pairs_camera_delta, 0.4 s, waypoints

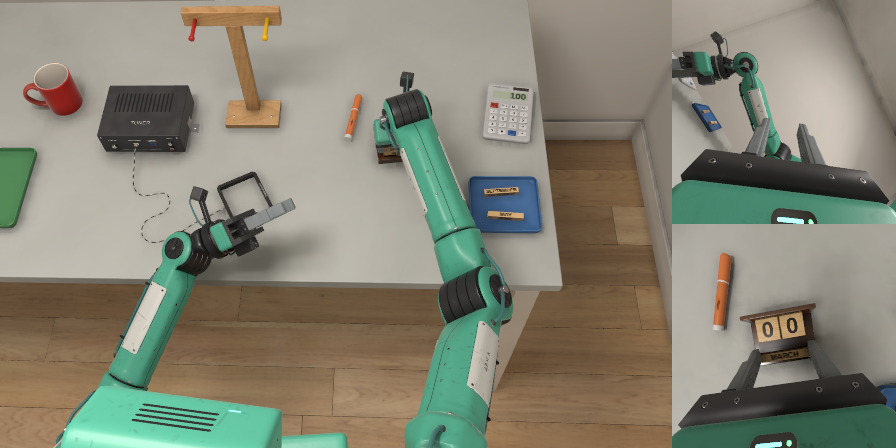R 134 -166 1528, 2 18 98, 99 -11 0, 69. L -93 -28 1273, 87 -40 -30, -25 17 -95, 40. Camera 1286, -6 -50 -87

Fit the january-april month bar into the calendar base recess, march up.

R: position x=+2 y=+2 z=+4 rotation rx=-0.8 ry=-0.6 rz=-0.2 grip=-10 | L: position x=+0 y=+0 z=+0
